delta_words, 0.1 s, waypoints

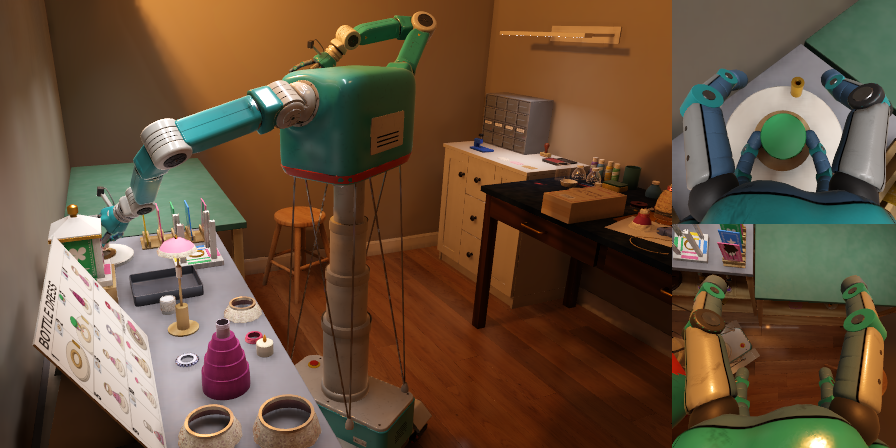R -101 200 1989, -67 73 -12, 20 34 92, 126, tips 0 -73 123, 72 0 123, 0 72 123, -72 0 123. L -694 585 1507, -77 58 28, -13 -57 81, 83, tips 0 54 123, 53 0 124, 0 -42 124, -41 0 124. Base. Camera 664, 0 34 94, 100 -1 0

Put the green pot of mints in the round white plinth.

R right 0 L down 14 close 14t500500500i500500500m500506499r506500499 B500500500
